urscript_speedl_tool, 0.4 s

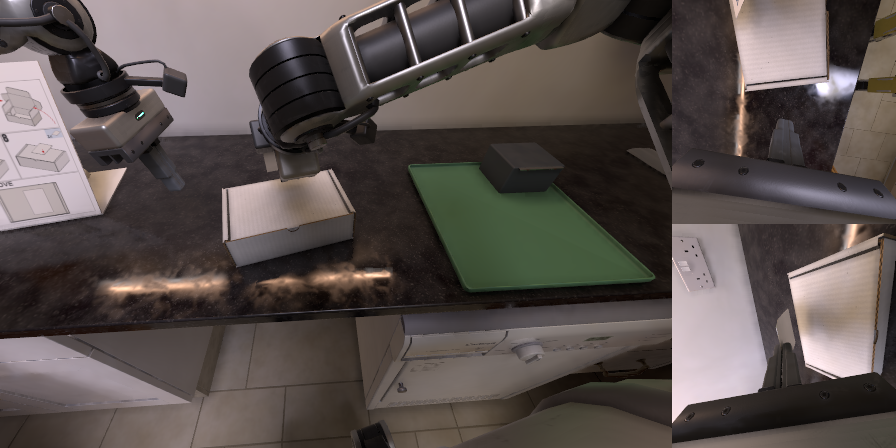R -79 205 366, -24 64 73, 20 77 -61, 0. L -261 242 329, 14 99 4, -2 5 -100, 0. Base. Head -15 46. Camera 390, 0 72 70, 100 0 0

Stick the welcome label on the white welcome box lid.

speedl(in_tool([0.004, 0.050, 0.031, 0.00, 0.00, 0.00]), a=5) # right
rq_move(254) # right
speedl(in_tool([0.060, -0.039, 0.016, -0.01, -0.06, 0.02]), a=5) # left
rq_move(255) # left
set_base([0.000, 0.000, 0.000])
set_head([0.00, 0.00])
